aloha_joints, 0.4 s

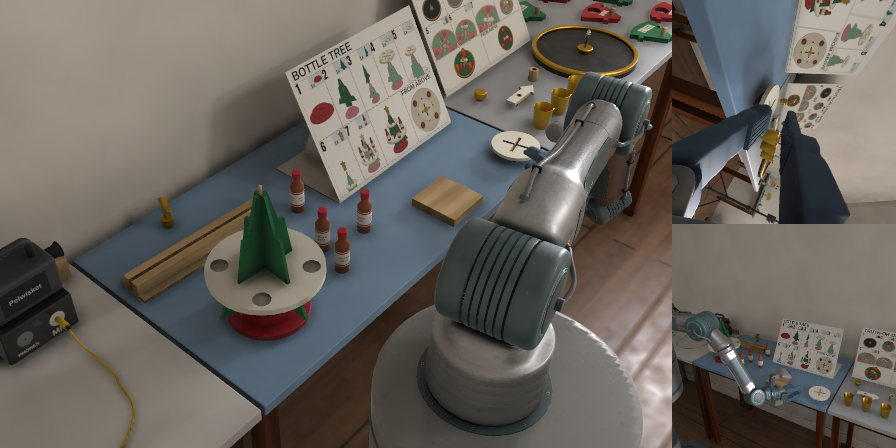R joints 87 83 68 119 61 -64, 264 -766 77, 80 -56 -23, 18 -13 97, 18. Torso joints 288. Base. Camera -177 644 1074, 43 -63 -65, -83 -56 0
[1.513, 1.452, 1.179, 2.073, 1.057, -1.115, 0.20, 0.288, 0.000, 0.000, 0.000]

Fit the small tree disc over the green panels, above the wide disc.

[1.500, 1.527, 1.057, 2.137, 0.986, -1.097, 0.20, 0.288, 0.000, 0.000, 0.000]
